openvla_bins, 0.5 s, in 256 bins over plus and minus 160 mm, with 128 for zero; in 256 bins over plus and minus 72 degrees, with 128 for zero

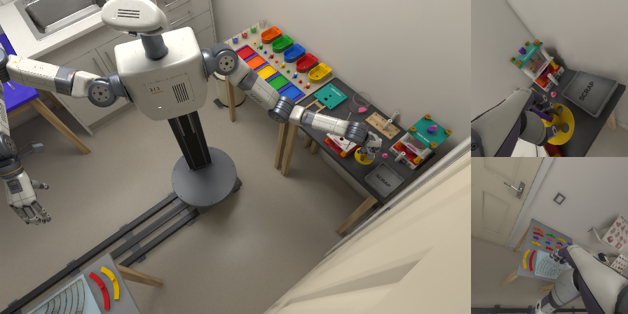R -621 150 950, 6 47 88, 30 83 -46, 96, tips 15 -12 123, 21 106 124, 4 106 125, -13 107 122, -28 104 102. L 581 -17 1294, 6 47 88, -96 26 -8, 18, tips 15 -31 124, 24 -64 125, 6 -63 125, -9 -40 60, -21 -39 54. Base. Camera 1276, -6 -47 -88

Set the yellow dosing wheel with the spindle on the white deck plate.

128 128 128 128 128 128 255 128 128 128 128 128 128 128 128 128 128 128 128 128 128 128 111 71 80 129 133 138 8 128 128 128 128 128 128 128 128 128 128 127 126 128 127 126 128 128 128
